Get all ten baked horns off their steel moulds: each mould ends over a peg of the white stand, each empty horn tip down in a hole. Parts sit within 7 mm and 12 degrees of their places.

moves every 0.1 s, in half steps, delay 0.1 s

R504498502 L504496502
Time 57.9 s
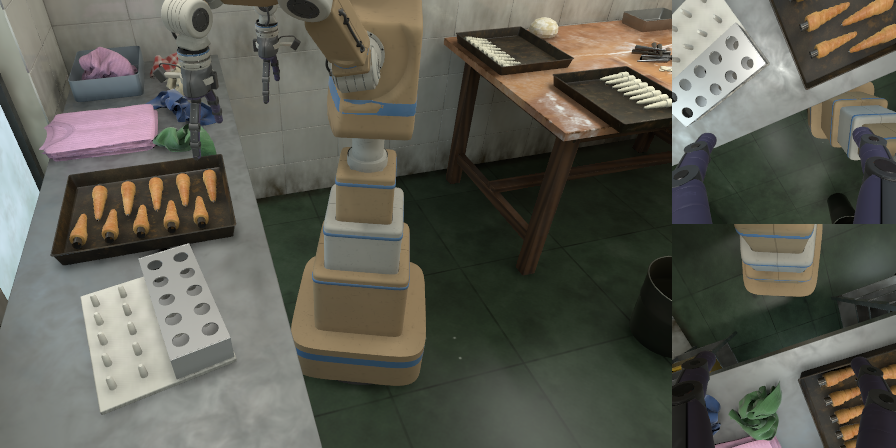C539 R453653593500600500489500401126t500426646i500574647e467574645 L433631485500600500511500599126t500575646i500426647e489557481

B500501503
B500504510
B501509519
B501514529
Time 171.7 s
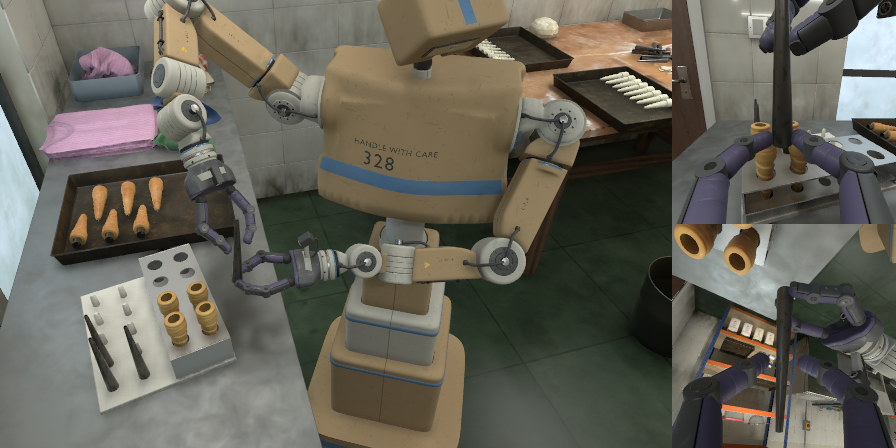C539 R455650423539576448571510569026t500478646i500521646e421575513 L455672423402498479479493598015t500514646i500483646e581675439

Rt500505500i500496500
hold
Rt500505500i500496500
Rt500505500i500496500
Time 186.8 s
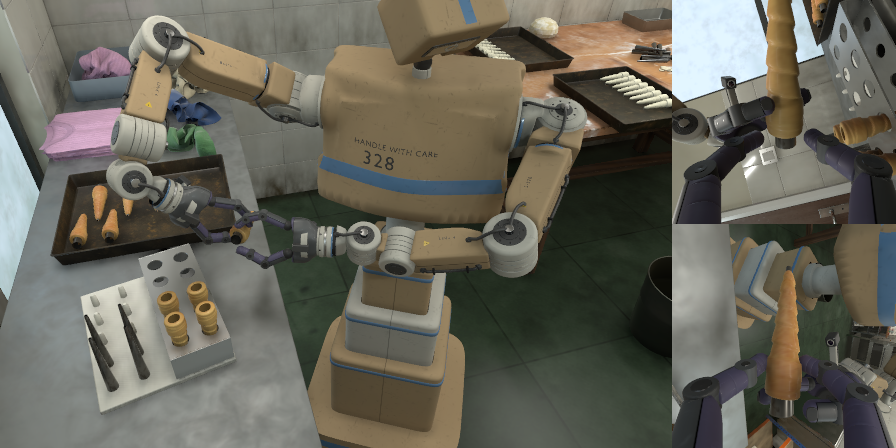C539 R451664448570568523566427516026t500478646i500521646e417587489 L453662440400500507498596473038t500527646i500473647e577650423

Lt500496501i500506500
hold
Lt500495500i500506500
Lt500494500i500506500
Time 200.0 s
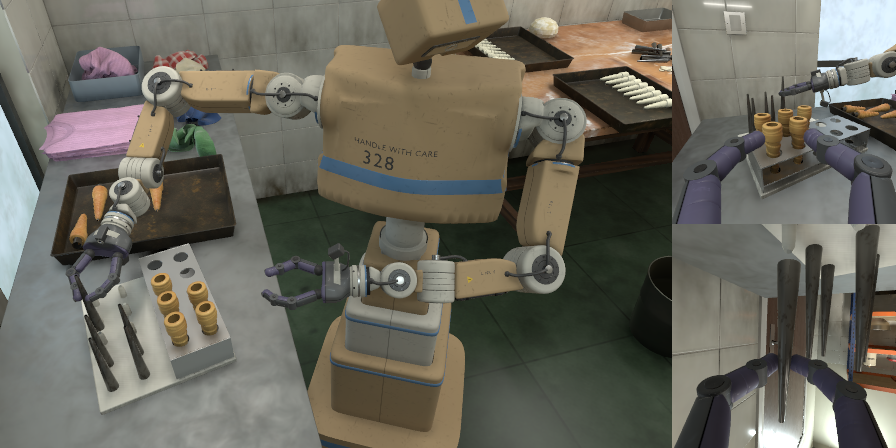C539 R381679417487527405599500487006t500488646i500512646e403627528 L469671418400503499499498600037t500527646i500474646e595672430

hold
R502502501502500501500
R500510500
R501528498503500499500
R502544501 L504496502497500501500
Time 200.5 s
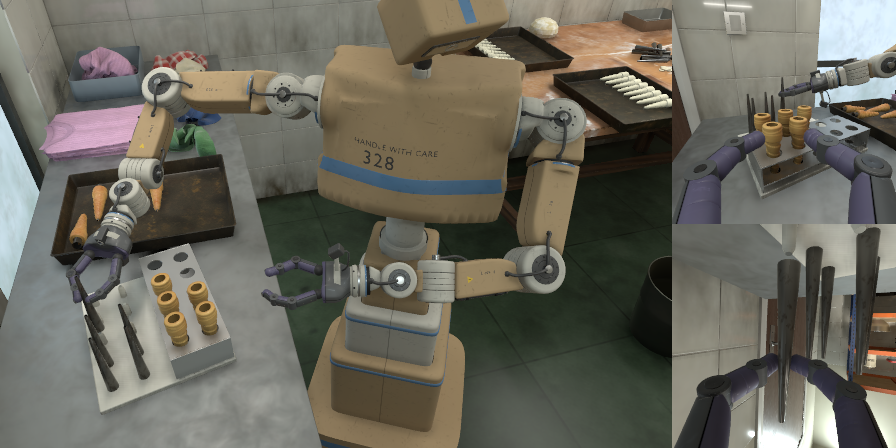C539 R381681416487528405599501487006t500488646i500512646e403629527 L469671418400503499499498600037t500527646i500474646e595672430

R504542502 L504496502487500500500
R504528502 L503494504478500499500
R504512502 L502490505473500499500
Rt500505498i500494498 L502490508470500500500
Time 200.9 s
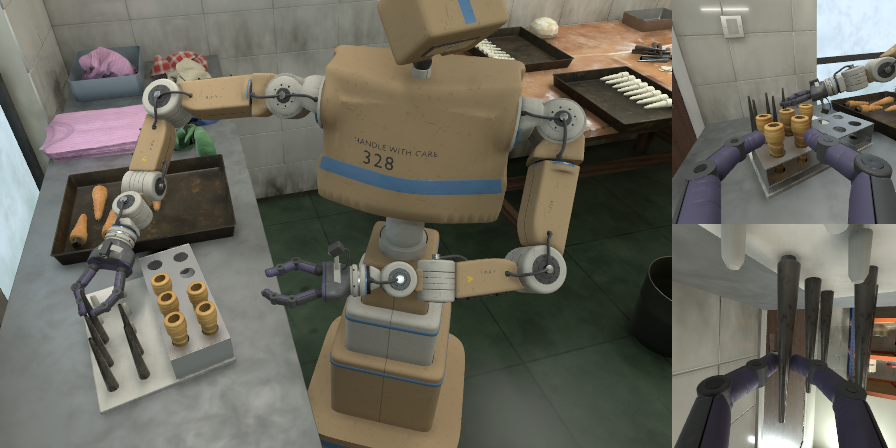C539 R381689416487529405599500487006t500488646i500512646e403634525 L469671418400503499499509600037t500527646i500474646e596671428

Rt500502499i500498499 L502492508470500500500
R502492505t500499500i500501500 L503490506471500498500
R500472521502504496500t500497500i500503500 L502490508471500498500e499484486
R502450539506508492500t500495500i500505500 L502490508470500500500
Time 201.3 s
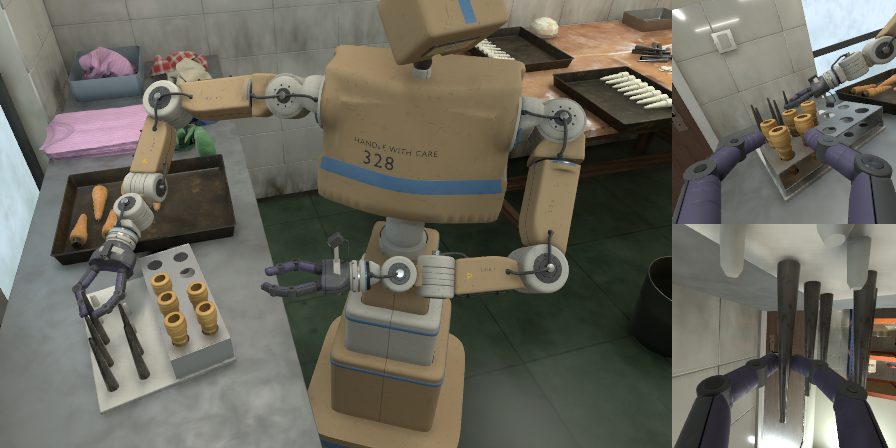C539 R380689417487529405599500486009t500487646i500513646e403631527 L469669420400504498499531595037t500527646i500474646e596669427

R500450559511514483500t500492500i500507500 L504490509470500500500
R497460573516518475500t500494500i500505500 L504488509470502500500
R495478577518520471500 L502490508471502498500
R494488574516522470500t500498500i500502500e520442535 L501490507471500498500
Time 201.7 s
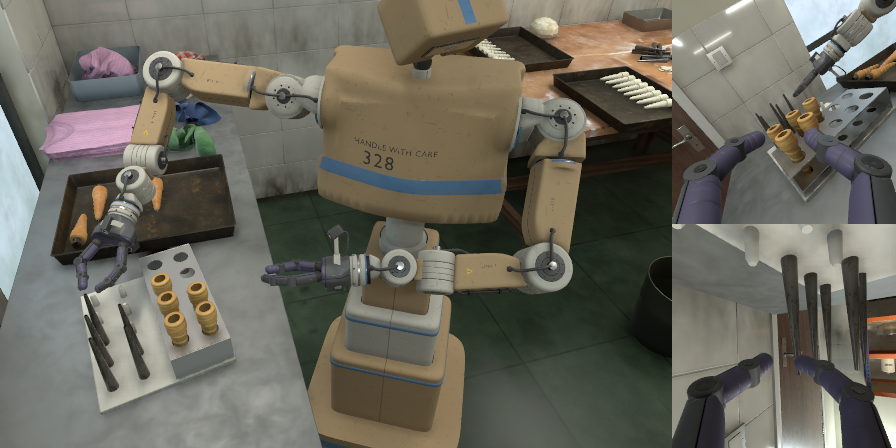C539 R379680431481540411596488474022t500480646i500519646e405613536 L469668421400504498500551586037t500527646i500474646e596667425

R493492573516526470500i500502500 L500490509471500498500
R494494571516526470500t500496500i500504500 L502488510473500499500
R495498572514526469500 L502488508471500498500
R495500572514528469500t500495500i500505500 L502488508471502498500
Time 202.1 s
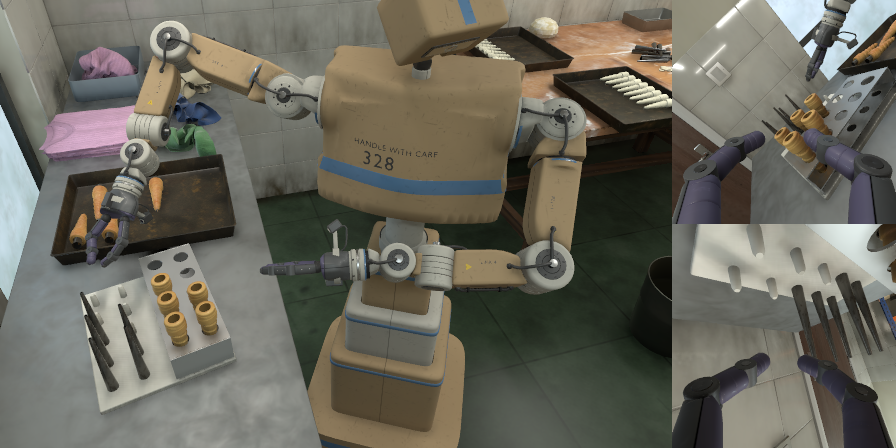C539 R377680447476556421584471454028t500477646i500522646e411602543 L469666423400505497501569573037t500527646i500474646e596665423

R495500572513530471500 L502490510473502499500
R495500572512532470500t500495500i500505500 L502490510470500500500
R494502574510534469500t500497500 L502488510470500500500e493482492
R496502575510536469500t500496500i500505500 L500488509471500498500
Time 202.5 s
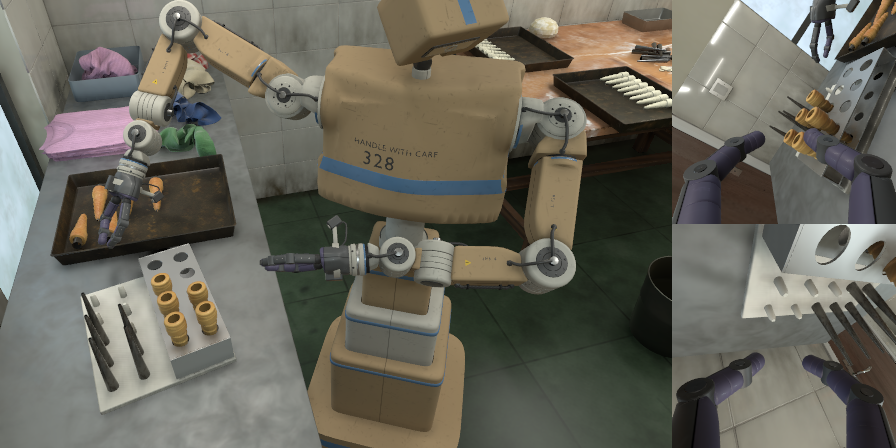C539 R376681463472568432562459433038t500472646i500527646e416593547 L469664424400505496502583556037t500527646i500474646e595663422

R496502575510538469500t500497500 L501490507471502498500
R496502575509538471500t500496500i500505500 L502490510471502498500
R497502578509540471500i500503500 L500488509471500498500
R497504578509540471500 L500488509471500498500
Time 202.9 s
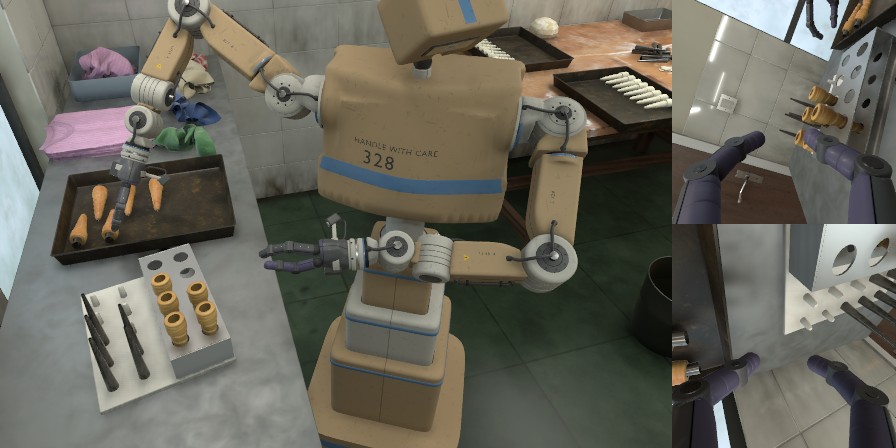C539 R374683479472579445530453417047t500468646i500532646e422587550 L468663426400505496504593537037t500527646i500474646e595659420

R496504580509542471500 L500490509471502498500
R498504580506544472500 L498490508470502500500
R498504580506546472500 L498488508470502500500
R497504582506546472500 L500488509471502498500
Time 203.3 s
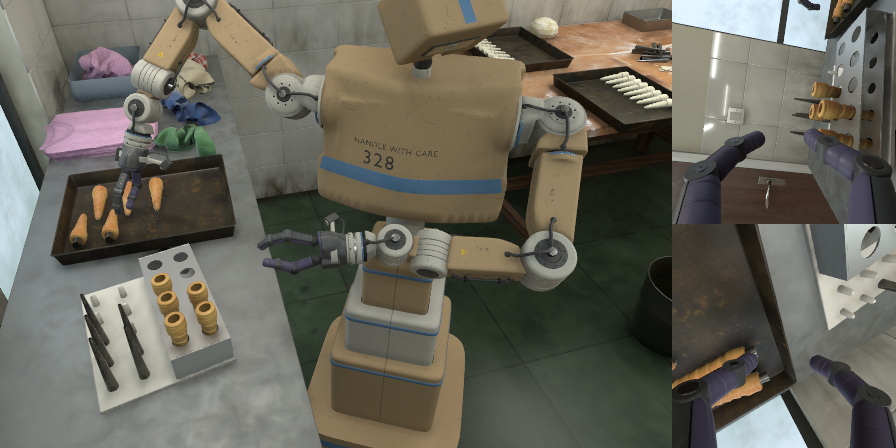C539 R373684497474587459491455411049t500467646i500533646e425584552 L467661427400505496505599515037t500527646i500474646e593657419

R499504583505546473500 L497488510471500498500
R498504585505548473500 L495490509471500498500e485480494
R496506588503550472500 L495490509471502498500e486476492
R497508589503550474500 L494488508471502498500
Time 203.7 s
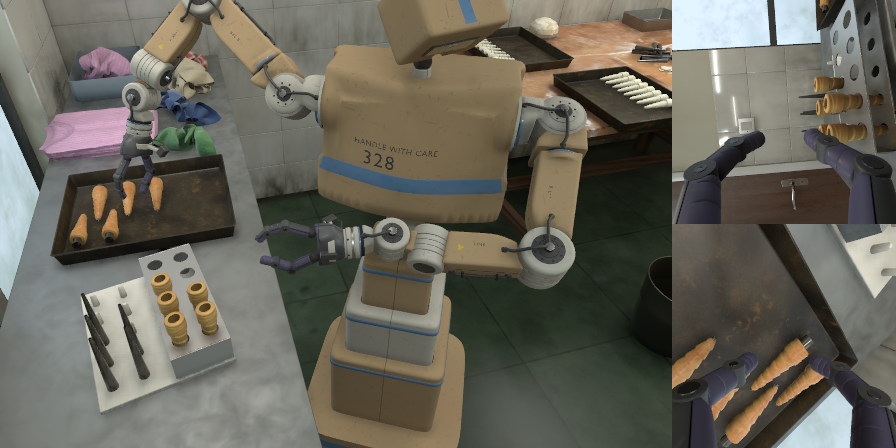C539 R372686516481594470451465420049t500467646i500533646e427583554 L466659429400506495506600493037t500527646i500474646e591653418

R498508588504550475500 L489488508471502498500
R498508588504548475500 L488490510473502499500
R499512590502548476500 L493494505482502499500
R498518592502548479500 L499496502
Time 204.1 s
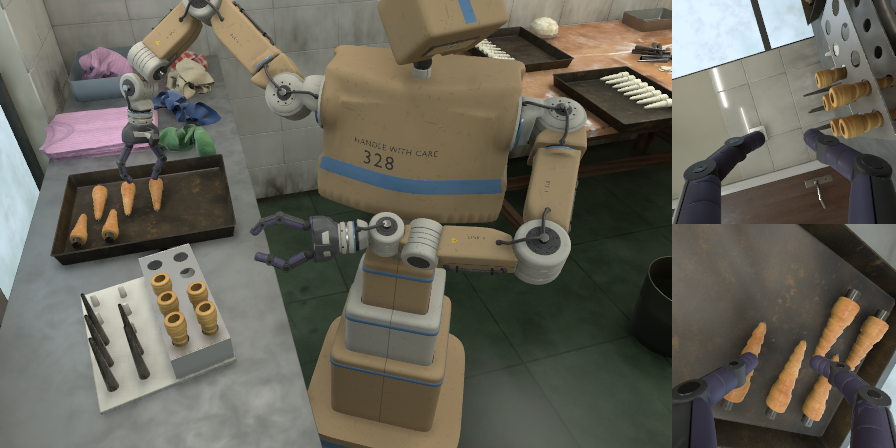C539 R371689536490597478419479445049t500467646i500533646e427587557 L463658431400506496507596473037t500527646i500474646e588650417

R499526583502542483500
R499530574502534488500
R500520543501518494500
R501504514
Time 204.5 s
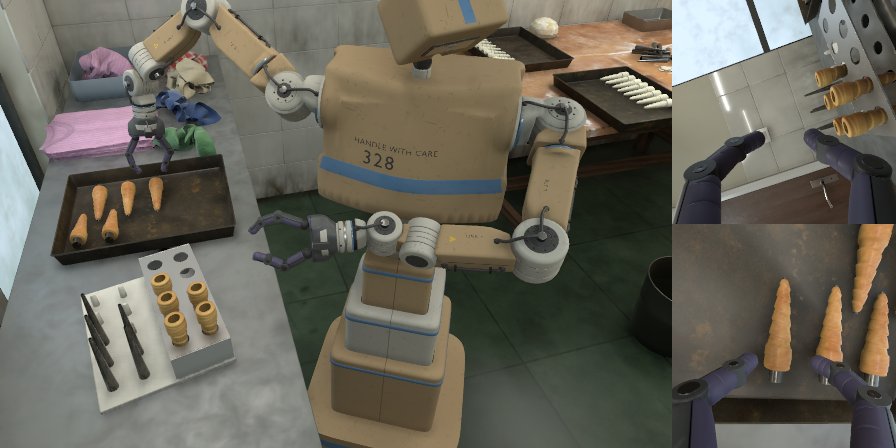C539 R371695552495598480405490470049t500467646i500533646e424594559 L463657431400506496507596472037t500527646i500474646e588650417

hold
hold
R503516495
R504536488500502500500
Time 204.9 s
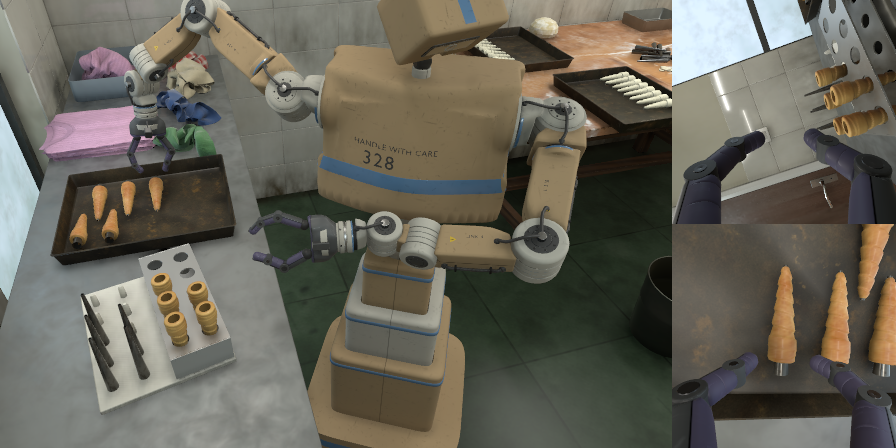C539 R371696553495598481405490471049t500467646i500533646e424595559 L463657430400506496507596472037t500527646i500474646e588650417

R502544488
R502544492
R501538494
R501530494
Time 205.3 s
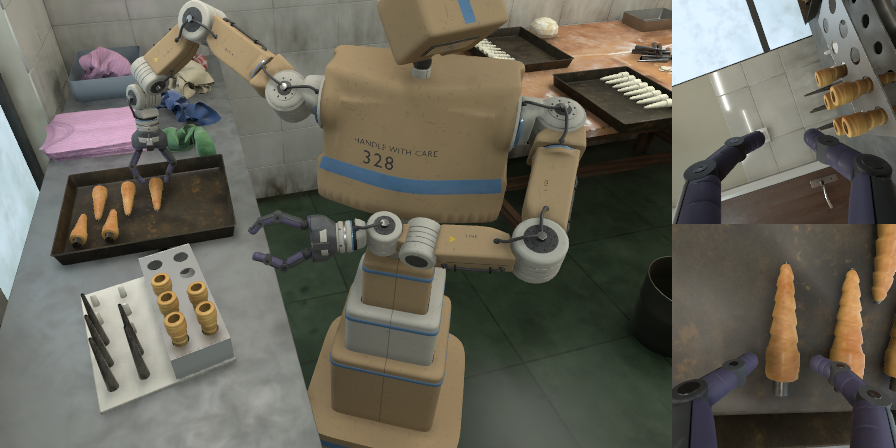C539 R371706550496598481405490472049t500467646i500533646e421601559 L463657431400506496507596472037t500527646i500474646e588650417

R502516496
Rt500505500i500495500
hold
Rt500505500i500495500
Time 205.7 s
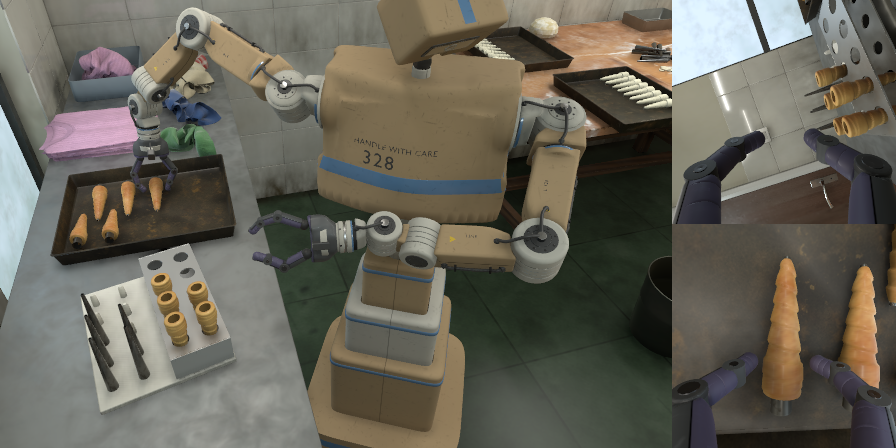C539 R371709550495598481405490472045t500469646i500531646e420603559 L463657431400506496507596472037t500527646i500474646e588650417

Rt500505500i500495500
Rt500505500i500495500
Rt500505500i500495500
Rt500505500i500495500
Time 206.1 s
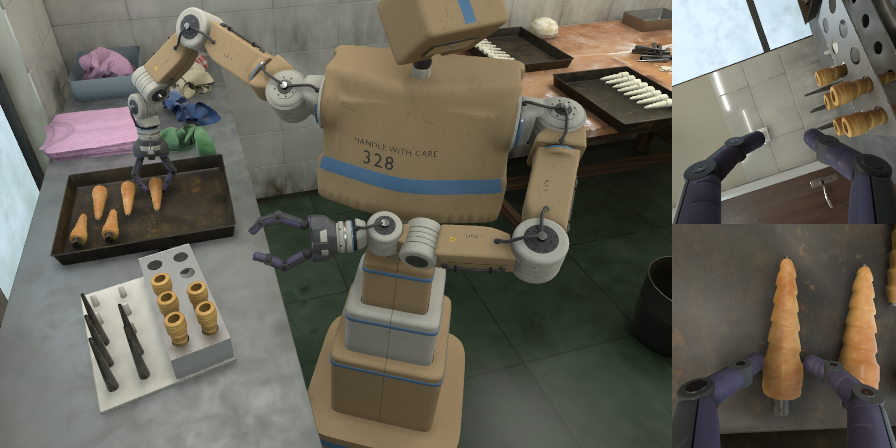C539 R371709550495598481405490472033t500475646i500525646e420603559 L463657430400506496507596472037t500527646i500474646e588650417

Rt500501500i500498500
Rt500504499i500493498
Rt500505498i500491497
R503492499500498500500
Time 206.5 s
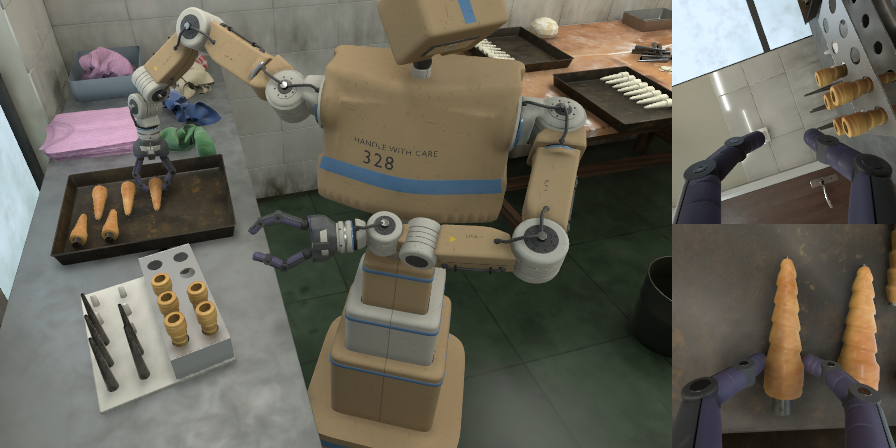C539 R371709550495598481405490472030t500477646i500523646e420603559 L463657431400506496507596472037t500527646i500474646e588650417

R510468490500492500500t500507498i500491497
R520444475503484499500i500491498
R531440446500470500500e507446474
R540454421498456499500t500505499e502452467
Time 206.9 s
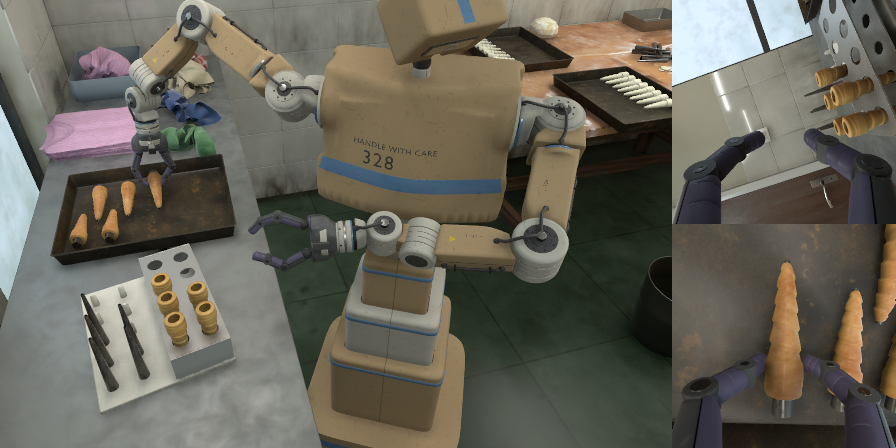C539 R374700543498598481409490460028t500478646i500523646e422594557 L463657431400506496507596472037t500527646i500474646e588650417

R545466408496446500500
R545474408495444502500
R548476410492442502500
R549476413490442502500t500506498i500491497
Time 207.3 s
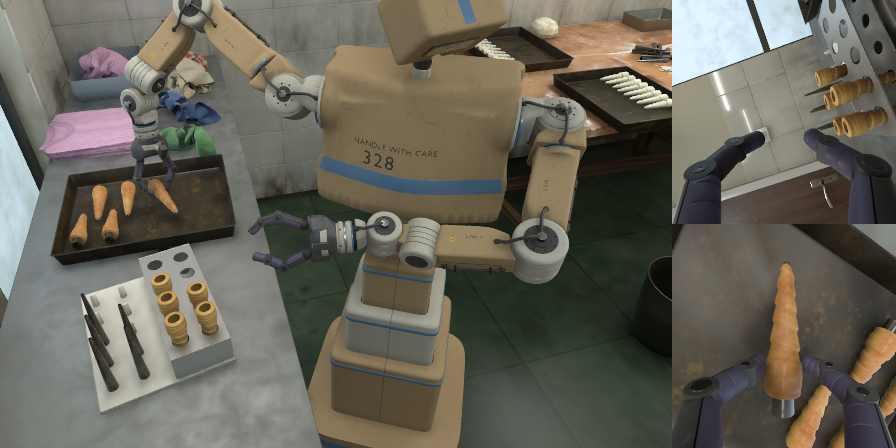C539 R384695523505598479434488426027t500478646i500522646e423586551 L463657430400506496507596472037t500527646i500474646e588650417

R548478415488442501500
R548478419488442501500
R549476422486442501500
R547476425486444501500
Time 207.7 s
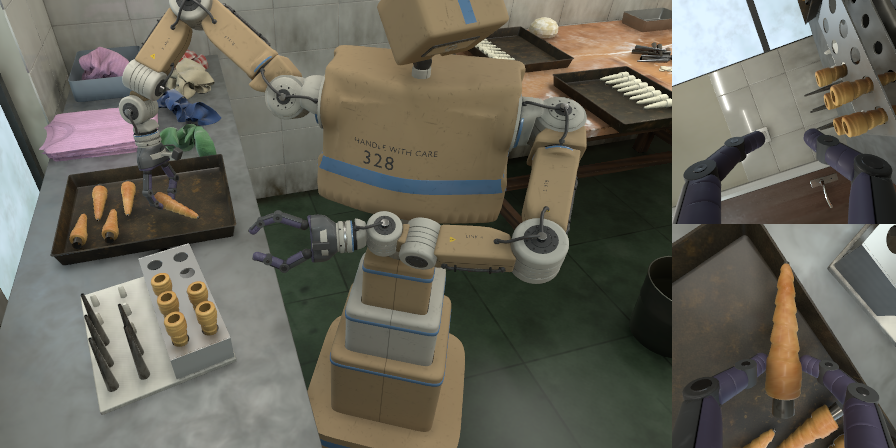C539 R395690504514596475472480406026t500479645i500521646e422583545 L463657430400506496507596472037t500527646i500474646e588650417

R548476428486444501500
R549474426484442500500
R548474431482442499500
R548474432483442498500
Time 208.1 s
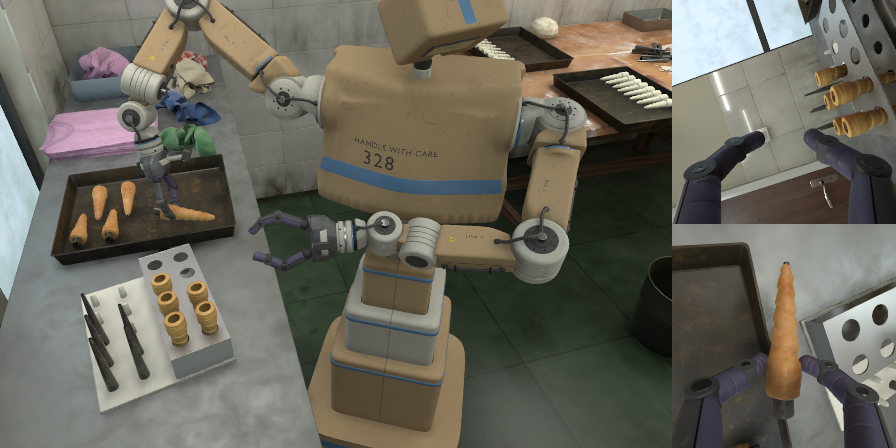C539 R405685488525593474514470406026t500479645i500521646e420582540 L463657430400506496507596472037t500527646i500474646e588650417

R549472433481442497500
R549470438481446497500e486500463
R549470438481446497500e486500458
R548470440481446497500e485504456
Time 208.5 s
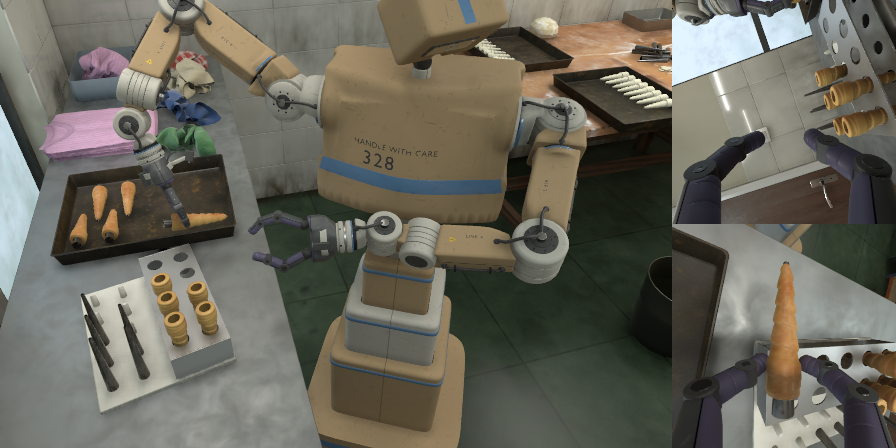C539 R415680474538589475550458425025t500479645i500521646e417582532 L463657430400506496507596472037t500527646i500474646e588650417

R550468441480446494500e486506454
R551468443481448492500e488504450
R551466443480450491500e490504447
R553466444480450491500
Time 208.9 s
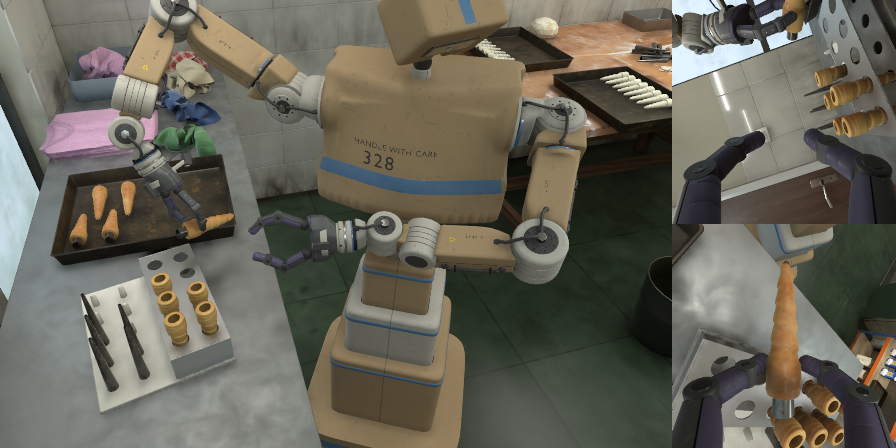C539 R426673461551584481572446457025t500479645i500521646e415582522 L463657430400506496507596472037t500527646i500474646e588650417

R554464445481450490500
R557462444482450488500
R560460444482452488500
R564462444483454489500
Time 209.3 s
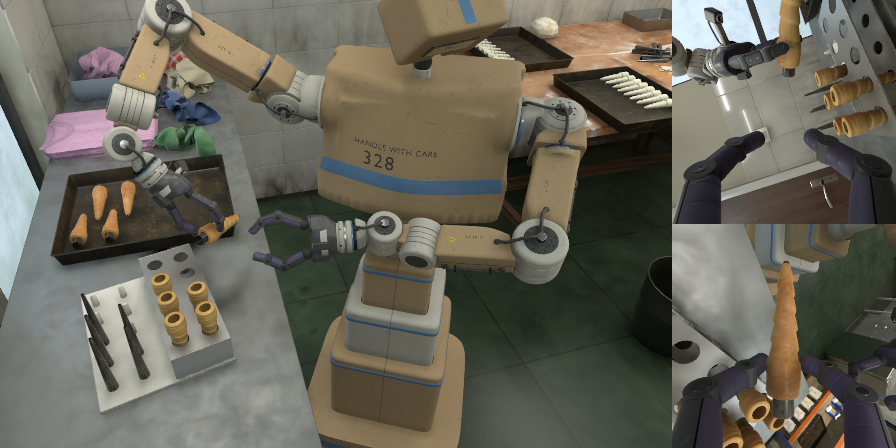C539 R439666448563577492577437493025t500479645i500521646e415582508 L463657430400506496507596472037t500527646i500474646e588650417

R565464446486456488500
R561468453490464490500
R538480475494480494500
R514490494
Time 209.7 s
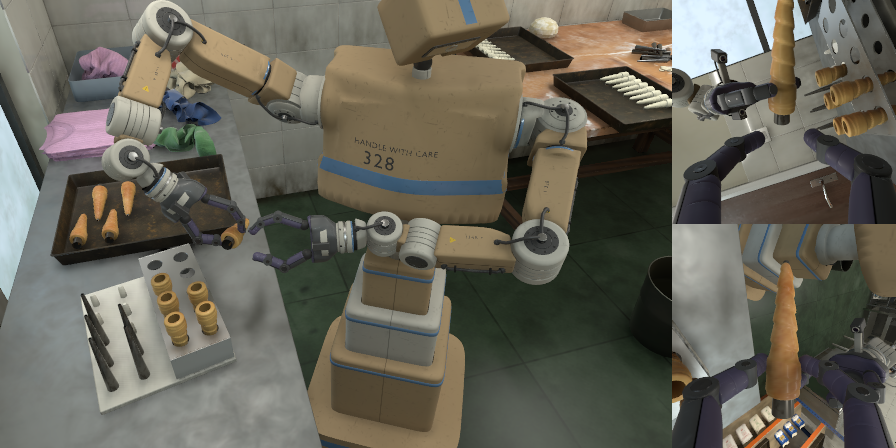C539 R451660439568573505571432518025t500479645i500521646e418582495 L463657430400506496507596472037t500527646i500474646e588650417

hold
hold
hold
hold
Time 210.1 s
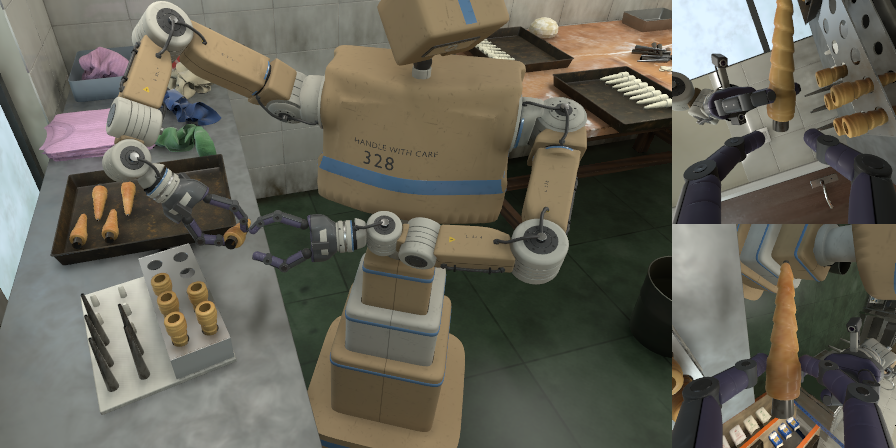C539 R451660439569573504571432518025t500479645i500521646e418583495 L463657431400506496507596472037t500527646i500474646e588650417

R504498502
hold
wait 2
L488494501490506502500
L473492499481510501500
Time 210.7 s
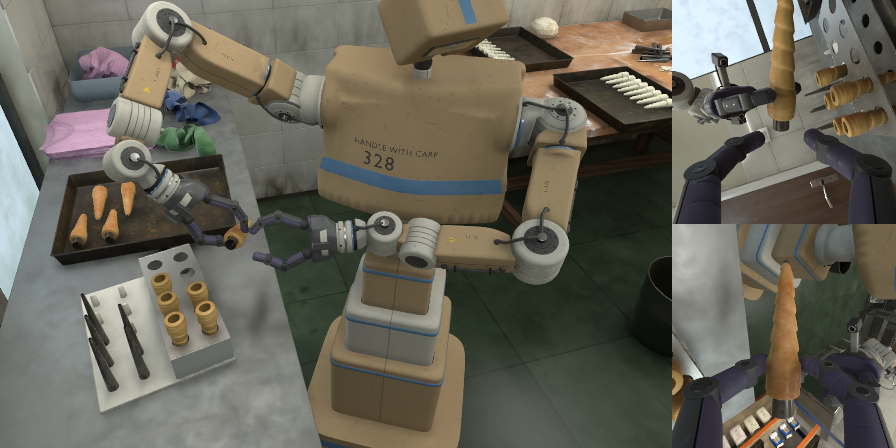C539 R451660439569573504571432518025t500479645i500521646e418583495 L463657431400506497507595471037t500527646i500474646e587649418

L469494499487508500500
L472496501
L473498504
L473498504
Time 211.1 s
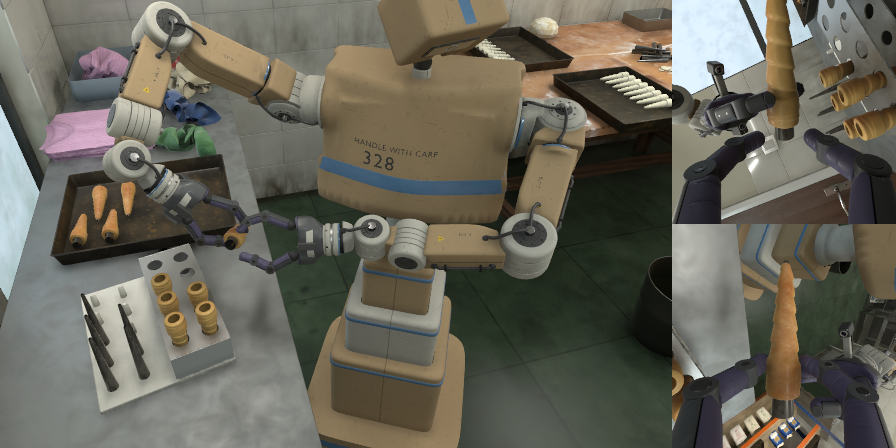C539 R451660439569573504571432518025t500479645i500521646e418583495 L456657430400506501505593463037t500527646i500474646e581647420

L483498502
Lt500495500i500504500
hold
Lt500495500i500504500
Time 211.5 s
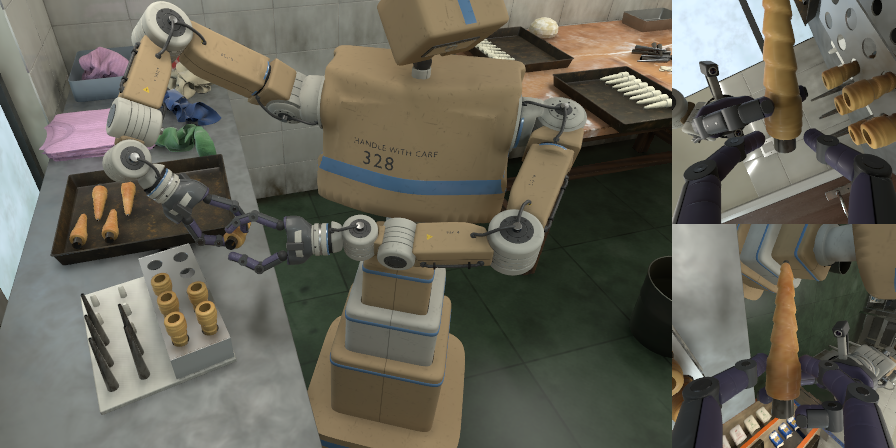C539 R451660439569573504571432518025t500479645i500521646e418583495 L452657430400506501505593463033t500525646i500476646e578647421

Lt500495500i500504500
Lt500495500i500504500
Lt500495500i500504500
Lt500495500i500504500
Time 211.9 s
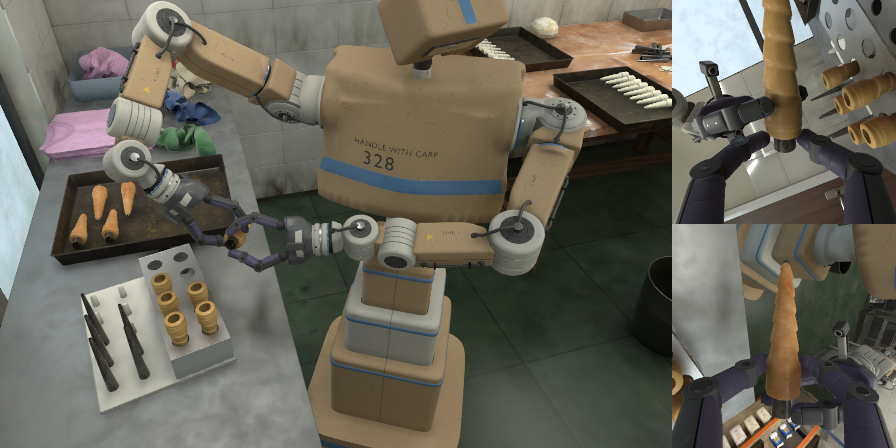C539 R451660439569573504571432518025t500479645i500521646e418583495 L452657430400506501505593463022t500518646i500480646e578647421

Lt500495500i500504500
Lt500499500i500500501
Lt500495498i500508497
L504496502t500490495i500517493
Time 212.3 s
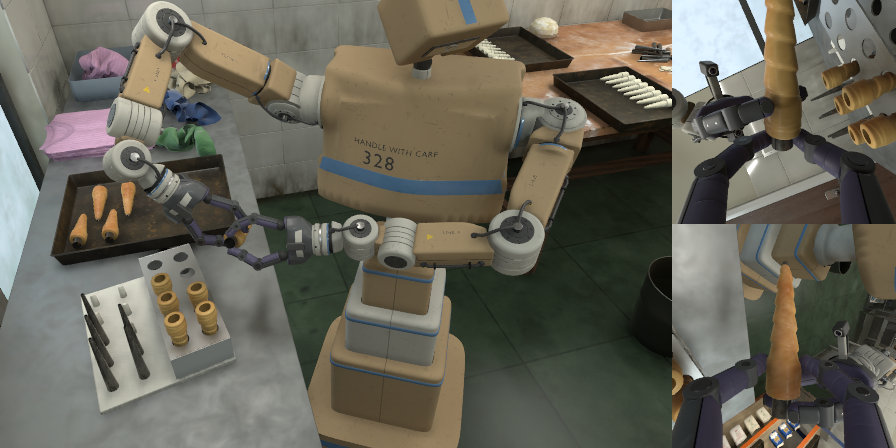C539 R451660439569573504571432518025t500479645i500521646e418583495 L452657430400506501505593463018t500516646i500481647e578647421

Lt500486493i500523489
R503498504 L503496499i500521491
R503500511 L503492490t500486494i500521491
R503504520 L502486476e496484495
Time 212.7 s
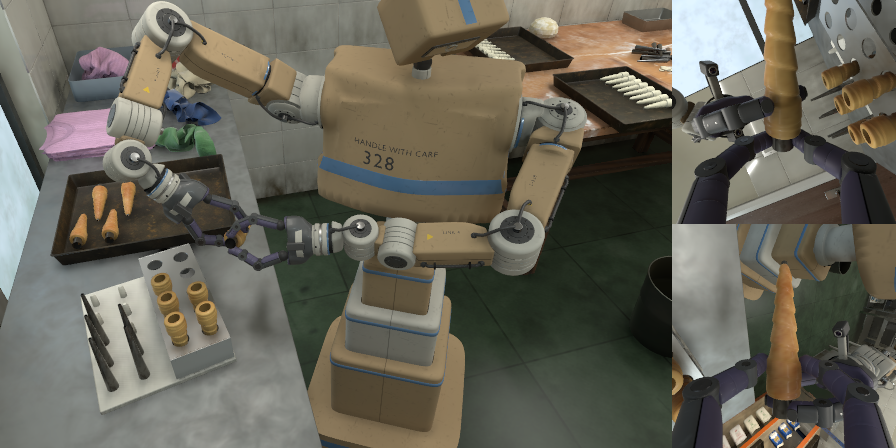C539 R451660439569573504571432518025t500479645i500521646e418582496 L452657430400506501505593463014t500514645i500484646e578647421

R505508532 L500480457e497476494
R507512542 L499474443e494476494
R508516549 L497468430e493472496
R500518550500502500500 L497468433
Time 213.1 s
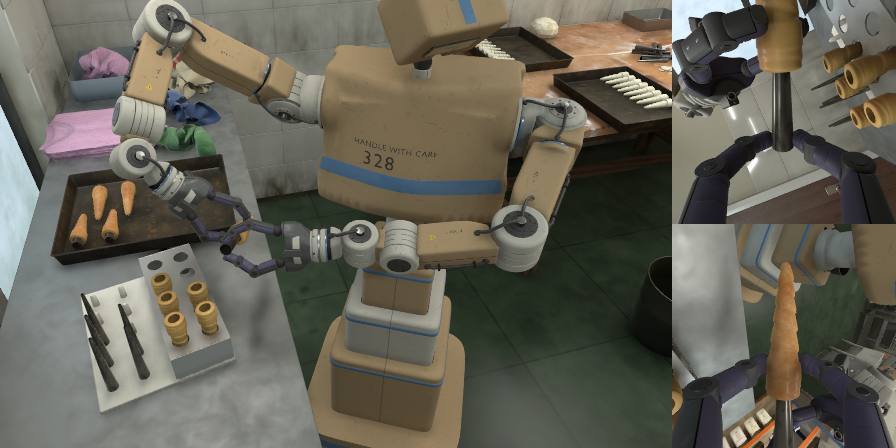C539 R451663446569573504571432518025t500479645i500521646e417582502 L451653419400506501505593463014t500514645i500484646e578642419

R472520539491510500500 L500478457
R445522523479518500500 L502492488
R441524509470520502500
R447522501464520508500e484524559
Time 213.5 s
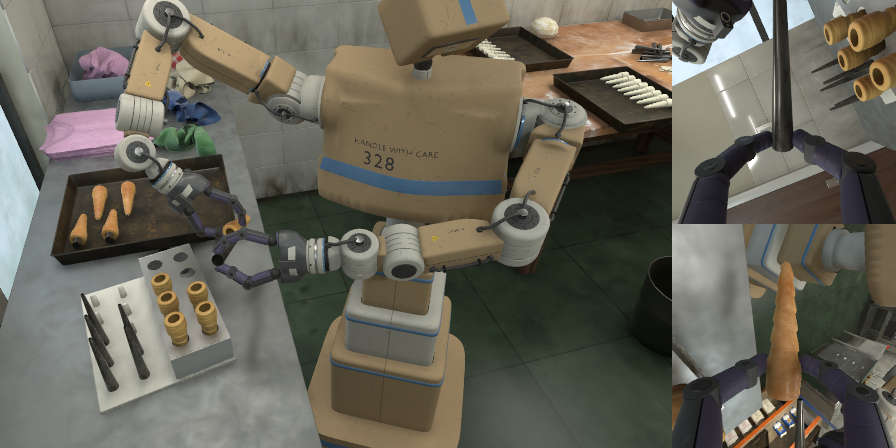C539 R443668453569572490572433519025t500479645i500521646e412586515 L451650411400506501505593463014t500514645i500484646e577639419

R457514495464518512500
R468508492465516515500
R475504491465516518500
R478500490465518520500
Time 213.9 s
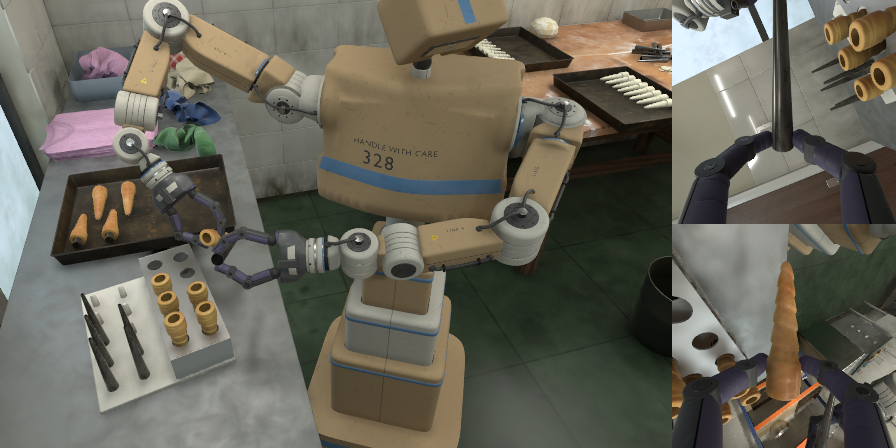C539 R433672450559570461581446526025t500479645i500521646e412589528 L451650411400506501505593463014t500514645i500484646e577639419

R481494490465520520500
R484492487466520521500
R489490487468520521500
R491488486468520521500
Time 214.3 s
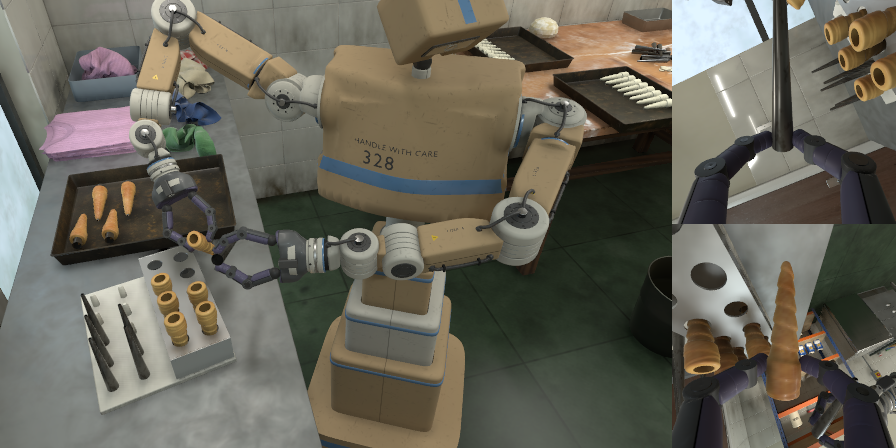C539 R428671447541564436591466525025t500479645i500521646e414590537 L451650411400506501505593463014t500514645i500484646e577639419

R493488487469520520500
R495488488470520518500
R497486485470520518500
R498488483470520518500
